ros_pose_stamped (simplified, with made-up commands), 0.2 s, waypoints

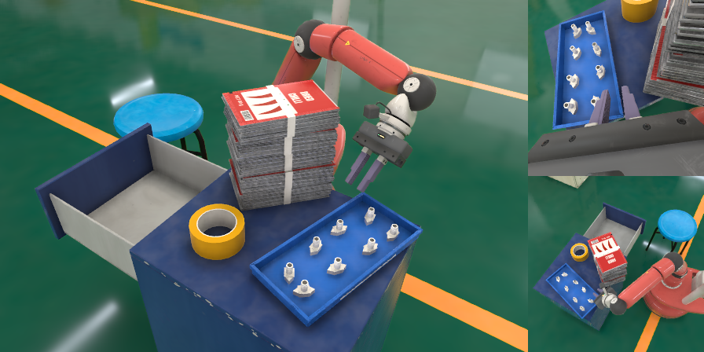R 531 339 71, 60 -35 -72, -49 -87 0, 22. Camera 1267 399 652, -74 -27 -62, -35 94 0
pose: {position: {x: 0.5311, y: 0.3394, z: 0.0706}, orientation: {x: 0.897, y: -0.235, z: 0.363, w: 0.098}}
gripper: {position: 0.0219}

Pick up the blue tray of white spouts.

pose: {position: {x: 0.5363, y: 0.3387, z: 0.0696}, orientation: {x: 0.893, y: -0.235, z: 0.371, w: 0.097}}
